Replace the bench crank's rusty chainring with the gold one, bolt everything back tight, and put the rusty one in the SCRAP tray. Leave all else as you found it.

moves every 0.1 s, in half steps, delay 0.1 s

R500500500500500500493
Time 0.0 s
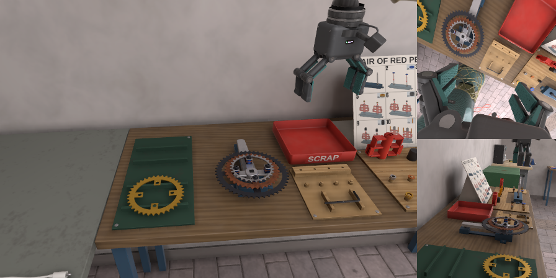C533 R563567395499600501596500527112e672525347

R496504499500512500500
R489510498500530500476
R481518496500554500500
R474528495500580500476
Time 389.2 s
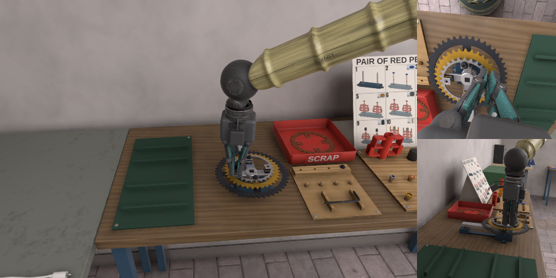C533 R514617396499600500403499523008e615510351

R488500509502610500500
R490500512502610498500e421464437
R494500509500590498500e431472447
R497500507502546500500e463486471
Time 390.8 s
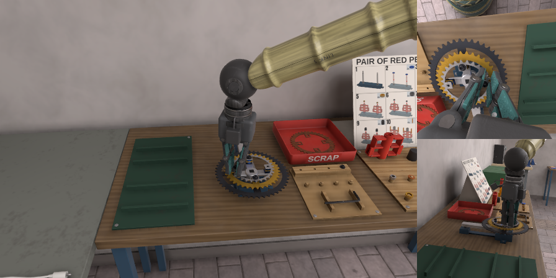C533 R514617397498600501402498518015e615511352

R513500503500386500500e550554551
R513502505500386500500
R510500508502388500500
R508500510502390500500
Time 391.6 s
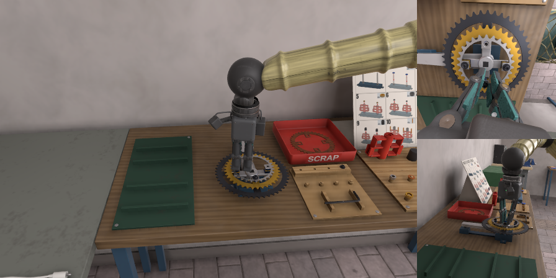C533 R518617400499600501494501400015e633535372

R494500511500398500500
R494502511500396500500
R492502510500396500500
R490500508502396500500
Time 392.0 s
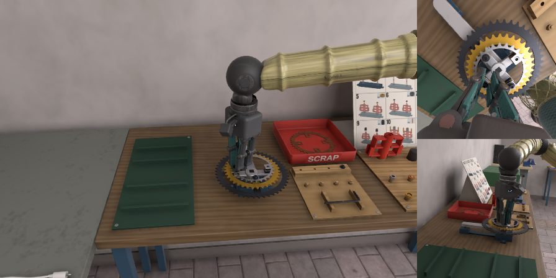C533 R518617403499600501566501425015e636545379

R487500505502398500500
R486500503500396500500
R486500501500396500500
R487500499502394500500
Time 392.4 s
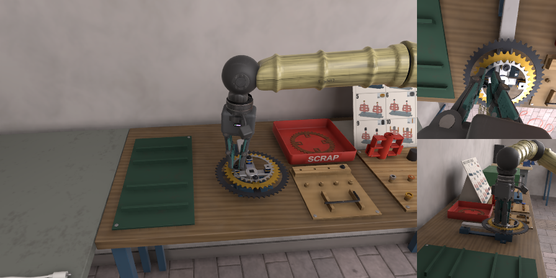C533 R515617404499600501600502493015e634554383

R487500495502392500500
R488500492500392500500
R490500492500398500500
R494502493502436500500
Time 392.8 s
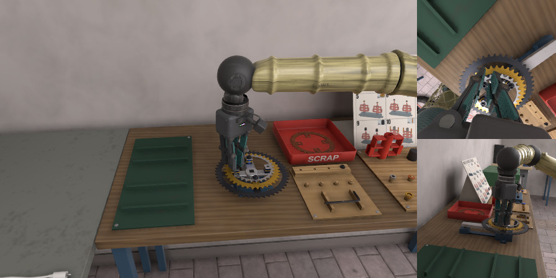C533 R512617403498600500574501567015e633561387

R497500497500478500485
R498502500500500500500
R500502502500516500500
R505502505500552500500
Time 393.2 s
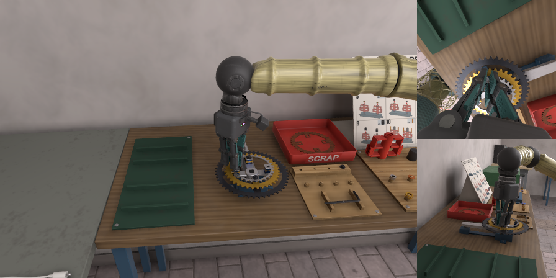C533 R512617403498600501562500579008e632563388

R508502507500590500500
R511504506500604500500
R511504506500606500500
R513504501500606500500
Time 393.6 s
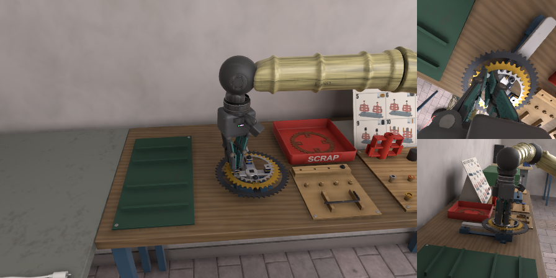C533 R514617404498600501597501526008e633558386

R512504499500606500500
R512504498498604498500
R511504496498604498500
R509504492500604500500
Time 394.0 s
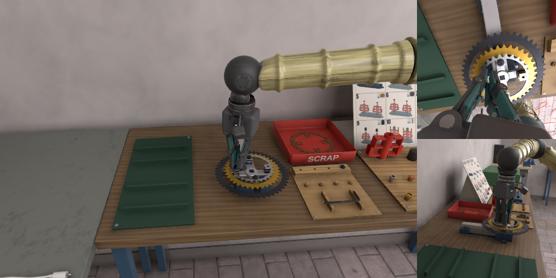C533 R517617403498600500586502449008e635551382

R508504490500604500500
R506504489500604498500
R504504489500604498500
R501504487498604498500
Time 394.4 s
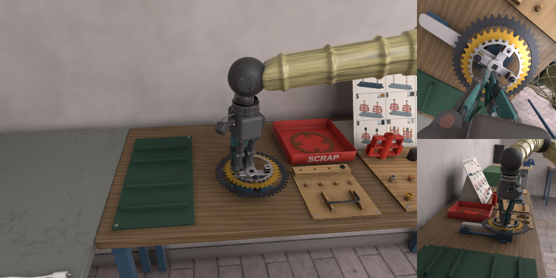C533 R518617401498600501525501403008e635542376

R498504488498606500500
R495504487500608500500
R494504489500610498500
R490502490498610498500
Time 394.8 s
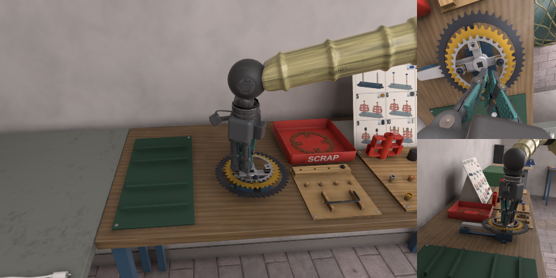C533 R518617398498600501447500415008e632531370

R488502492498610500500e458444456
R487502495500614500500
R485502497500614500500
R485502499500614500500
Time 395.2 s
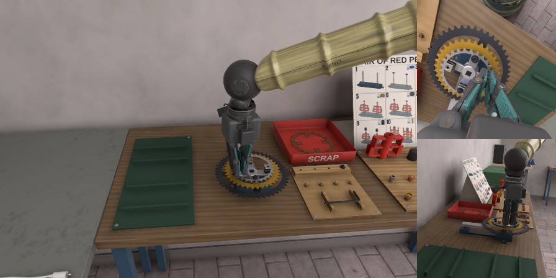C533 R515617397498600501401499483008e624519360

R486502503500614500500
R487502505500614498500
R488502509500614498500e426454442
R490502510500614500500e424458439
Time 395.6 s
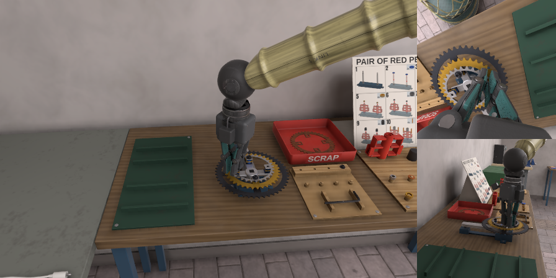C533 R512617397499600500423499564008e611509350

R493502508500580500500
R497502503502534500500
hold
hold
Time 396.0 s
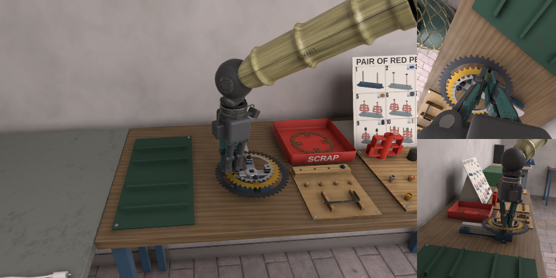C533 R511617399499600501461499592008e600503341

R500500498500492500510e511506512
R500500498500482500507e528516527
R503498495500456500500e548528543
R507498492500428500500
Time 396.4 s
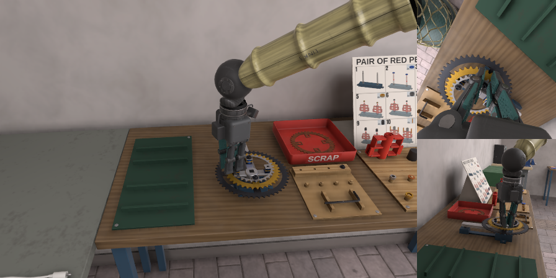C533 R511617398499600501452499588015e603504343

R509498492500412500500
R510500492500400500500
R513500493500390500500
R514500497500386500500
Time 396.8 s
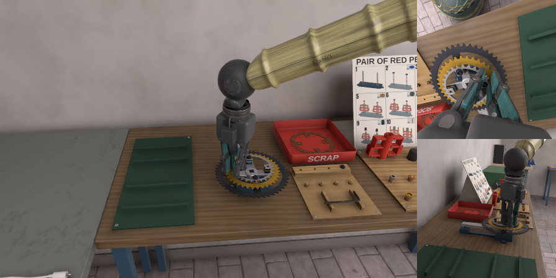C533 R513617397499600501407499536015e615512354

R513500501500386500500
R513502503500386500500e544552544
R513502505500390500500e533538532
R509500506500400500500e526532525
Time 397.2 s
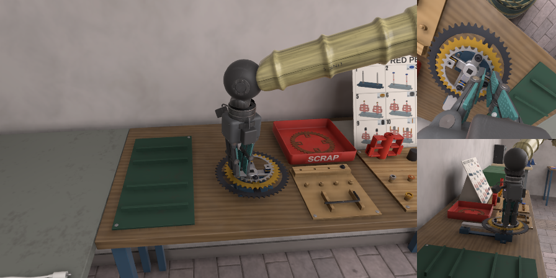C533 R517617397499600501412499453015e627524364

R508500507500408500500
R506502511500406500500
R505502513500398500500
R501500512500394500500
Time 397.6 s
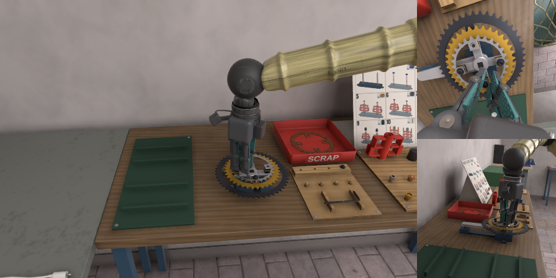C533 R518617399499600501466500406015e633532371

R499500513502396500500
R497500513502398500500
R494500511500396500500
R492502510500396500500
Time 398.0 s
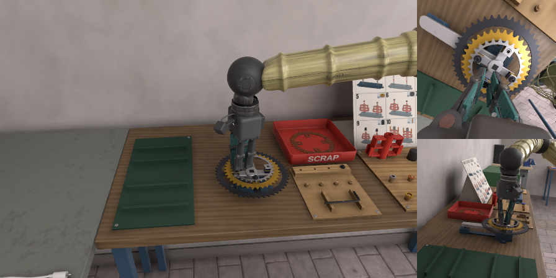C533 R518617402499600501543501410015e636543377

R490502508500396500500
R489500506502396500500
R486500503502396500500
R486500501500396500500
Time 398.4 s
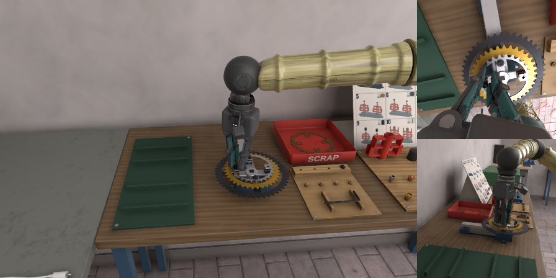C533 R516617404499600501594502466015e635552382

R487500499500394500500
R487500497502392500500
R487500495502392500500
R488500492500392500500
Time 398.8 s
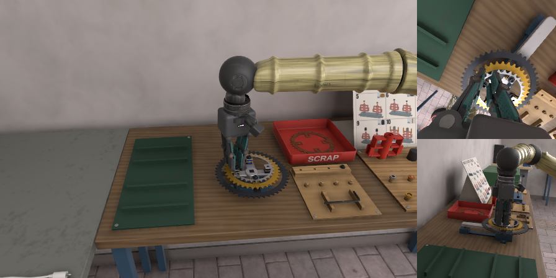C533 R513617404498600501589501545015e634559386

R492502491500420500500
R495500495500464500485
R500500498500494500500
R500502500500506500500
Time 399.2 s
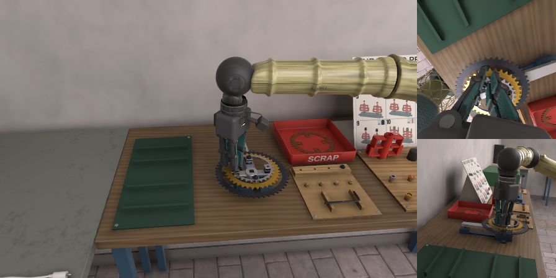C533 R512617403498600501560500580008e632564388

R503502503500536500500
R508502507500578500500
R509502506500602500500
R511502506500606500500
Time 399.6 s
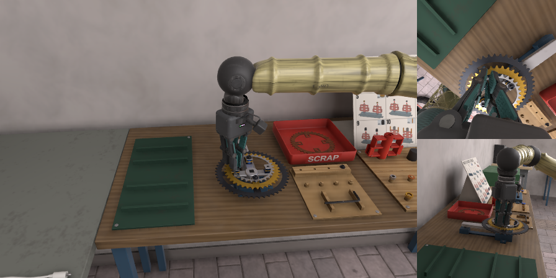C533 R513617404498600501586501551008e633561387

R513502501500604498500
R512502499500604498500
R512502498498604500500
R511502496498604500500
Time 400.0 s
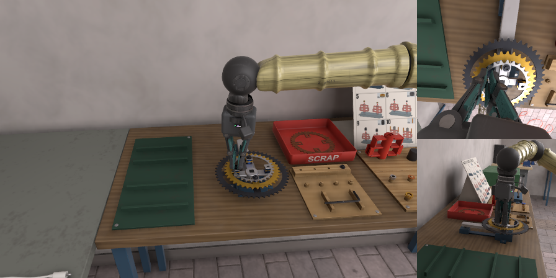C533 R516617404498600501597502475008e635554384

R511502494500604498500
R508502490500604498500
R506502489500604498500
R504502489498604500500
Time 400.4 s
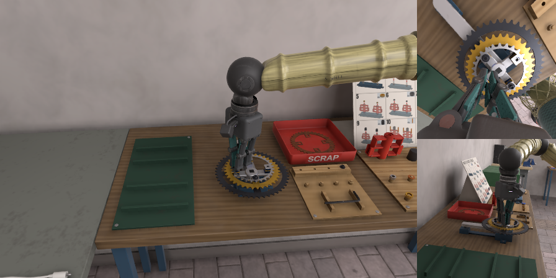C533 R518617402498600501550502414008e636546379

R501502487498604500500
R499502488500604498500
R495502487500608498500
R494502489498610500500
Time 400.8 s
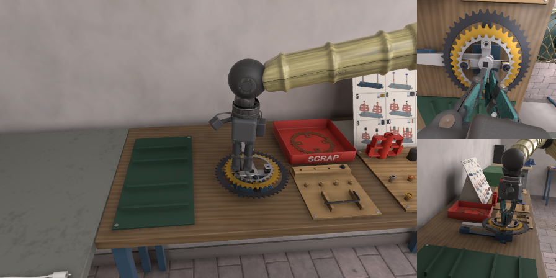C533 R518617399499600501474501403008e634536373

R492502490498608500500
R490502492500610500500
R486502493500612498500
R485502497498614500500
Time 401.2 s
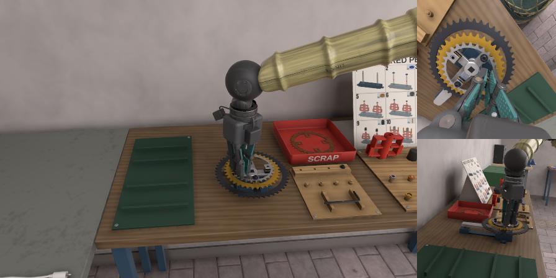C533 R516617397498600501411499454008e628525365

R485502499500614500500
R484502501500614500500
R485502505500614500500
R487502507500616500500
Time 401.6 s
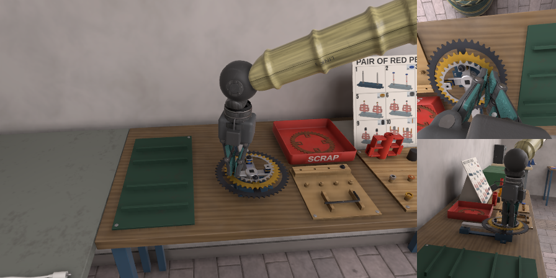C533 R513618397498600501408498538008e617514355

R490502510500616500500e428456440
R492502510500596498500
R495502505500552498500
hold
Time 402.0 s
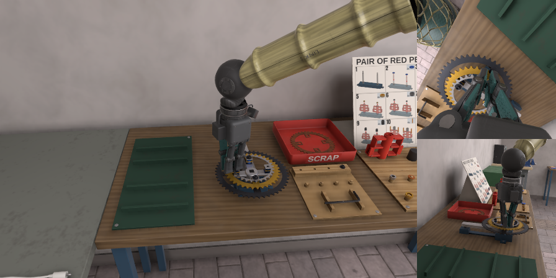C533 R511618399499600500459499591008e604505344

R500500500
hold
R500500500502496500510
R500500498500492500507e513506512
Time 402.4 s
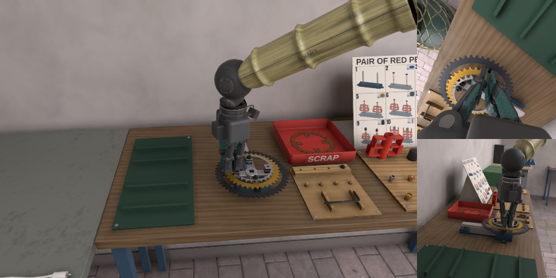C533 R511618399499600500461499592008e602504343

R502498498500476500500e536520533
R505498495500446500500
R507498492500422500500
R508498490500404502500
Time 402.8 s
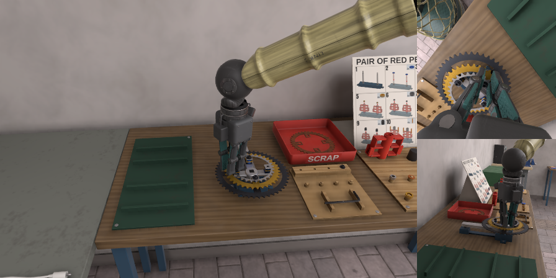C533 R512617398499600501436499577015e609508348

R511500494500394500500
R516502497500388500500
R514502497500386500500
R512500499500394500500
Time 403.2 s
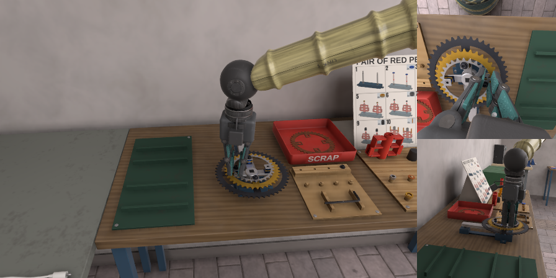C533 R515617397499600501400499507015e621518359

R511500504500406500500
R509502504500410500500e525532523
R509502506500402500500e523532522
R508498509500394500500
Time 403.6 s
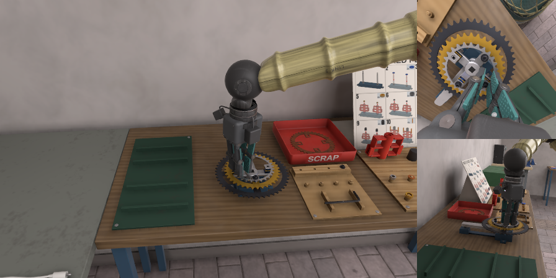C533 R517617397499600501421500438015e629527367

R507500513500392500500
R505502513500392500500
R501500512500394500500
R497500513502396500500
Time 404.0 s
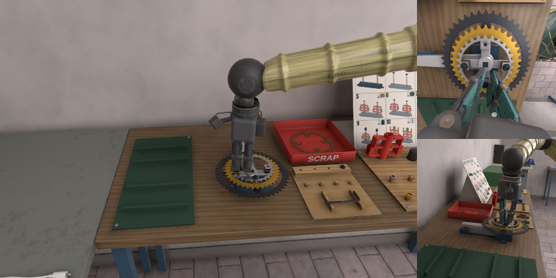C533 R519617400499600501491500400015e635538374

R497502513502396500500
R494502509500396500500
R491500508500396500500
R490500508500396500500
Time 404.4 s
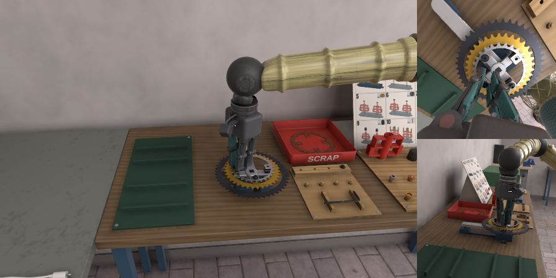C533 R518617403499600501564501423015e636548380

R487500507500396500500
R487500505502396500500
R488500501502396500500
R487500497502396500500
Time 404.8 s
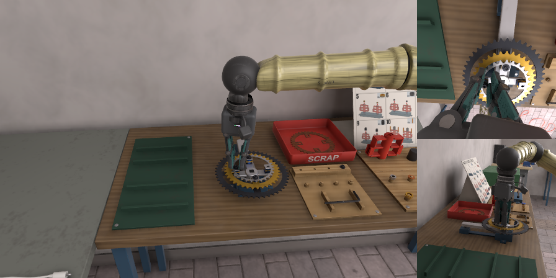C533 R515617404499600501600501492015e635556384

R487502495500398500500
R487500495500396500500
R488500492502394500500
R492500493502428500500
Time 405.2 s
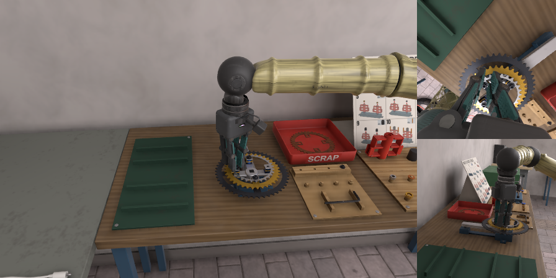C533 R513617403498600501576501565015e633563387

R497502497500472500485
R500500500500498500500
R502500500500510500500
R505500503500544500500
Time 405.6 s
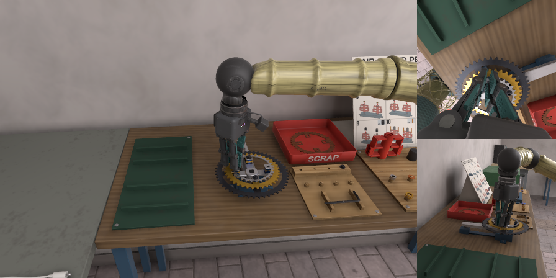C533 R512618403498600501561500579008e632565388

R508500507500584500500
R511500506500602500500
R513502503498606498500
R513502501498606498500
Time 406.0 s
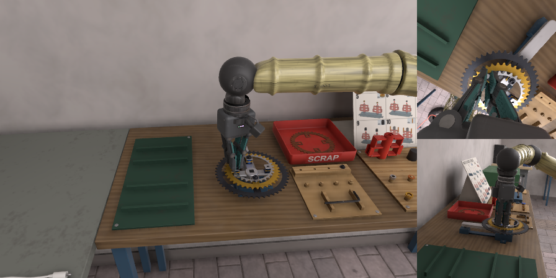C533 R514618404498600501595502530008e634560387

R512502499500606498500
R512502498500604500500
R511502494500604500500e507470484
R510502492500604500500
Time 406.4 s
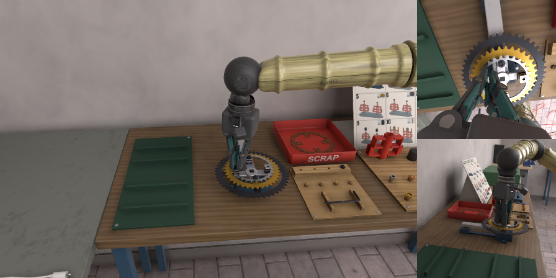C533 R517618404498600501588502452008e635553383

R508502490498604500500
R506502489498604498500
R503502487498604498500
R499502488500604500500
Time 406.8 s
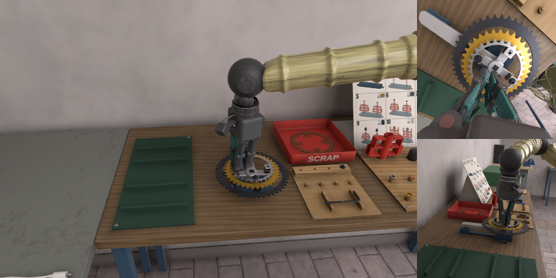C533 R518618401498600501528501404008e636545379

R498502488500604500500
R496502489498604500500
R494502489498604500500
R490502490500606500500
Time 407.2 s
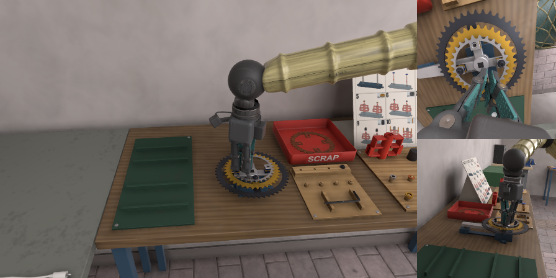C533 R518618398498600501452500412008e634535373

R488502492500610498500
R487502495498612498500
R485502497498614500500
R485502499500616500500
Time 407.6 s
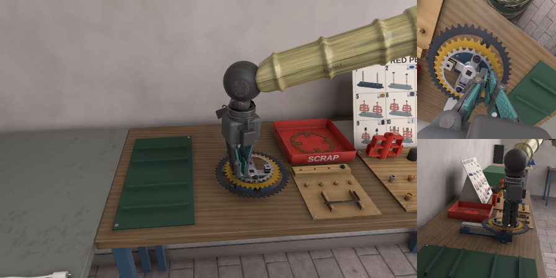C533 R516618396499600500403499476008e627524365

R484502503500616500500
R485502505500614500500
R488502509500614500500e435448442
R490500510500616498500
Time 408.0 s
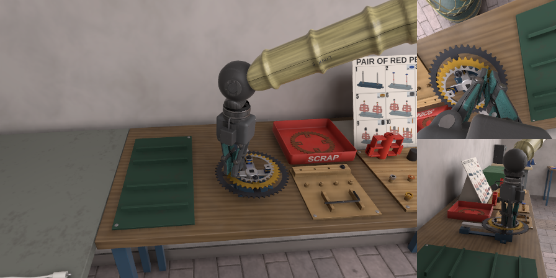C533 R512618397498600500419498559008e616513355

R492500510502592498500
R497500505502548498500
hold
R500500500
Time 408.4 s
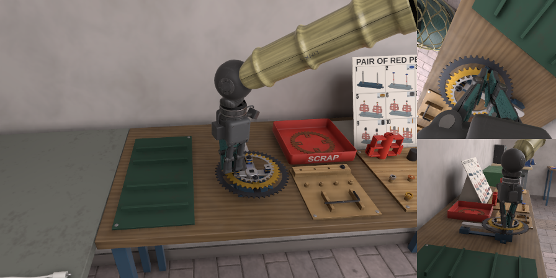C533 R511618399499600501461499592008e605506345

hold
R500500500500496500510
R500498500500490500507e515508513
R502498498500474500500e538524535
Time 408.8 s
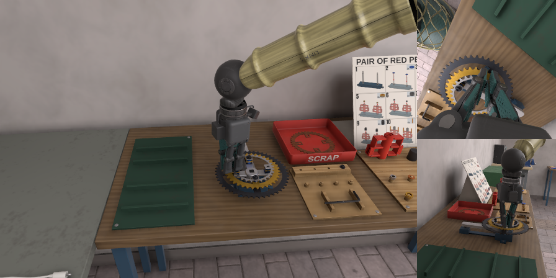C533 R511618399499600501459499591014e605506345

R505500493500444500500
R509500492500420500500
R508498490500404500500
R510498492500392500500
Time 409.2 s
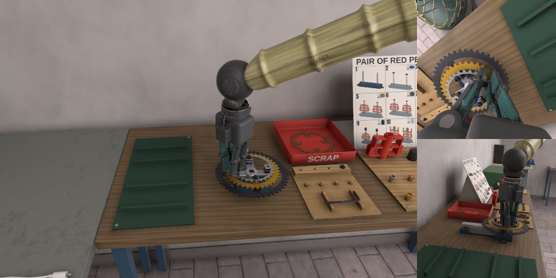C533 R512617397499600501422499563015e614512354

R514502497500388500500
R514502499500386500500
R513500501500394500500e540546534
R511500504500406500500e529532522
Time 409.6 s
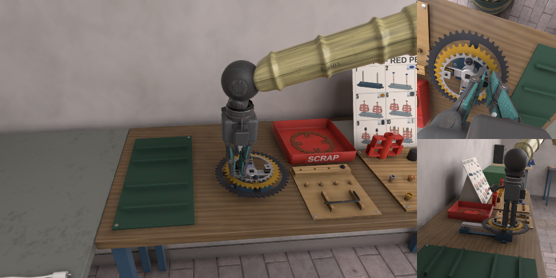C533 R515617397499600501401499484015e625523364

R509500504500410500500e528534525
R509502506500402500500e529544531
R510502510500396500500
R506500511500394500500
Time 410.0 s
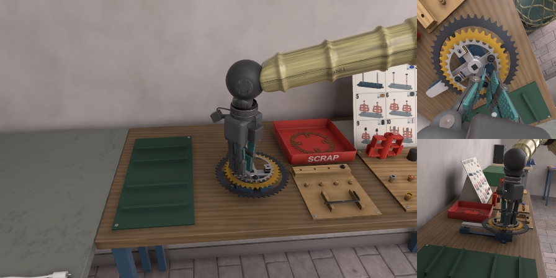C533 R518618398499600501437500422015e632531370

R502500512500396500500
R501502512500396500500
R499502513500396500500
R496500511502396500500
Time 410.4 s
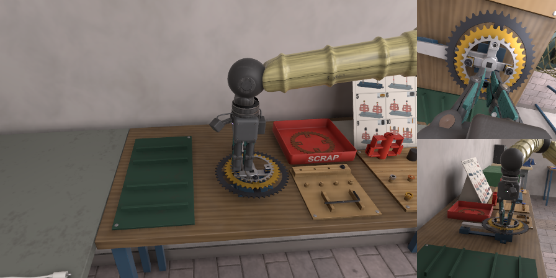C533 R519617401499600500511501401015e636542377

R492500512502396500500
R492500510500396500500
R490502508500396500500
R489500506502398500500
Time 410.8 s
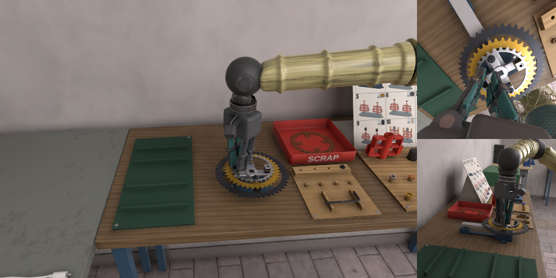C533 R517617403499600500578501438015e636551382

R486500503502396500500
R486500501500396500500
R487500499500396500500
R487500495502398500500
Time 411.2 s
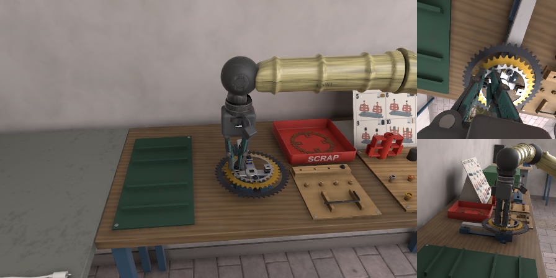C533 R514618404498600500599501511015e634559386

R488500492502396500500
R488500492500396500500
R492502493500428500500
R497502497500472500485
